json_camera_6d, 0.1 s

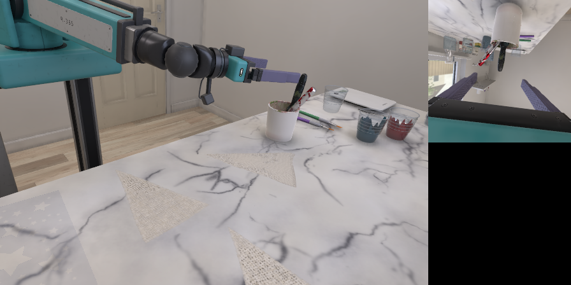R 165 -189 781, 88 -3 47, -43 -45 78, 128. Camera 394, 7 -88 -47
{"arm": {"position": [0.165, -0.189, 0.781], "rotation": [-0.189, 0.891, 0.413, -0.433, -0.453, 0.779], "gripper": 0.128}}

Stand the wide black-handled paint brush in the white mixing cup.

{"done": true}
